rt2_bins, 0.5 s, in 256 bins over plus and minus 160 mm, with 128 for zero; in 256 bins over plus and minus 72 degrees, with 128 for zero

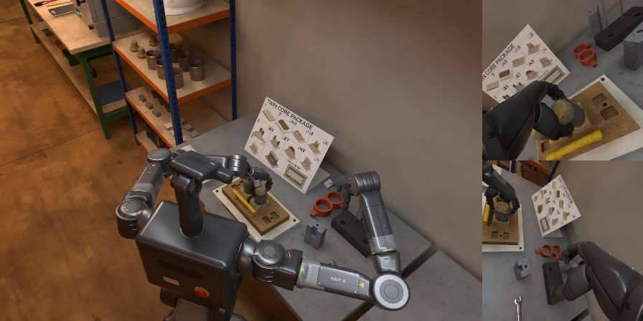R 373 -391 1165, 0 0 -100, 95 31 -1, 56, tips 15 11 125, 24 82 126, 7 82 126, -10 41 66, -21 39 59. L 457 -65 1000, -1 -1 -100, -83 55 0, 49, tips 15 -14 124, 24 -78 125, 6 -78 125, -10 -43 56, -22 -42 51. Base. Camera -564 -357 2185, 68 25 -69, 34 -94 0

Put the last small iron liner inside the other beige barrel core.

0 128 128 128 128 128 128 104 128 128 128 128 128 128 128 128 128 128 128 128 128 128 128 128 128 127 128 128 127 108 128 145 130 129 117 129 128 117 130 128 128 128 128 128 128 128 128 128
